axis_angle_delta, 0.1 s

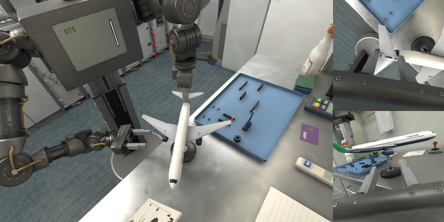R 436 -22 65, 71 68 18, 69 -72 3, 50. L 426 182 152, 0 -1 -100, 69 -72 1, 44. Base. Camera 807 -120 574, -61 33 -72, 57 81 -11

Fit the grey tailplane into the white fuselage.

right position: 0.0 0.0 0.0
left position: 0.0 0.1 -0.3; gripper: 3.4
base: 0.0 0.0 0.0
